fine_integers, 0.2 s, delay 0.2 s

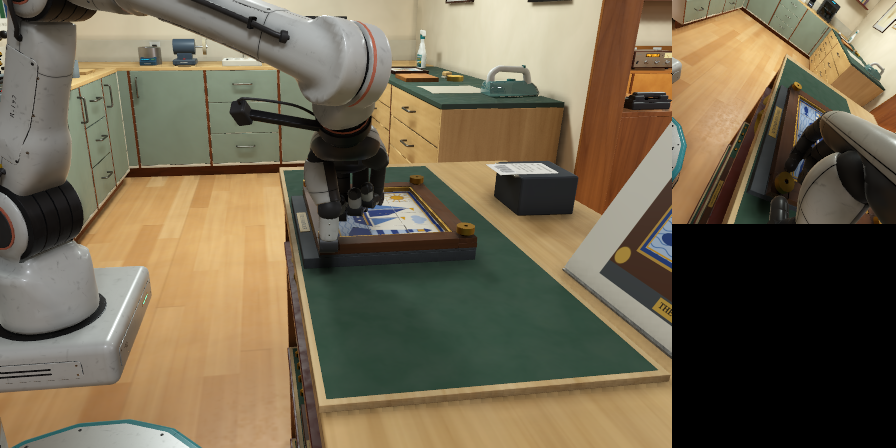R 513 -139 44, 0 0 -100, 17 98 0, 22, tips 23 36 155, 24 97 157, 9 62 105, -14 57 93, -31 56 84. Base. Camera 427 -855 346, 12 93 -36, 99 -13 1
51307,-13886,4421,2757,31265,-10,2181,2332,3646,15491,2367,9699,15682,927,6215,10493,-1368,5683,9334,-3052,5591,8411,0,0,0

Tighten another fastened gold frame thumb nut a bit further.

51328,-13907,4379,2752,31241,-21,1414,2431,4147,15491,2471,9187,15669,928,6203,10428,-1371,5701,9293,-2997,5599,8375,-10,0,1
